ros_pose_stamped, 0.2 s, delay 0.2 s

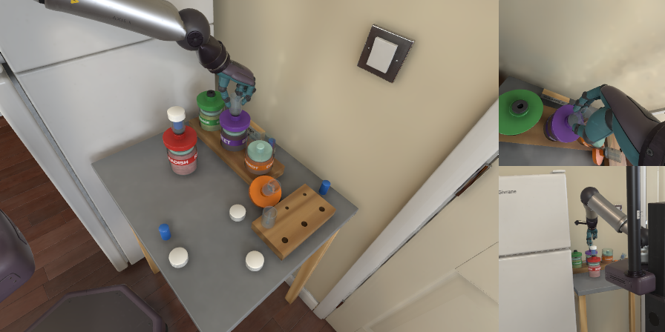R 691 -103 185, 0 0 -100, 87 -49 0, 23, tips 14 24 124, 29 58 124, 11 66 125, -10 43 56, -22 42 51. Camera 171 -469 630, 58 34 -74, 57 -82 7
pose: {position: {x: 0.6905, y: -0.1028, z: 0.1848}, orientation: {x: -0.862, y: -0.506, z: 0.002, w: 0.001}}
gripper: {position: 0.0226}
thumb: {thumb_x: 0.0144, thumb_y: 0.0242, thumb_z: 0.1239}
index: {index_x: 0.0289, index_y: 0.0577, index_z: 0.1238}
middle: {middle_x: 0.0111, middle_y: 0.0659, middle_z: 0.1247}
ring: {ring_x: -0.0101, ring_y: 0.0428, ring_z: 0.0559}
little: {little_x: -0.0221, little_y: 0.0420, little_z: 0.0510}

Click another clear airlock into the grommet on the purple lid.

pose: {position: {x: 0.6898, y: -0.1044, z: 0.1861}, orientation: {x: -0.863, y: -0.506, z: 0.004, w: 0.001}}
gripper: {position: 0.0073}
thumb: {thumb_x: 0.0213, thumb_y: 0.0728, thumb_z: 0.0988}
index: {index_x: 0.0205, index_y: 0.0397, index_z: 0.1157}
middle: {middle_x: 0.0052, middle_y: 0.0422, middle_z: 0.1136}
ring: {ring_x: -0.0102, ring_y: 0.0430, ring_z: 0.0558}
little: {little_x: -0.0216, little_y: 0.0420, little_z: 0.0512}
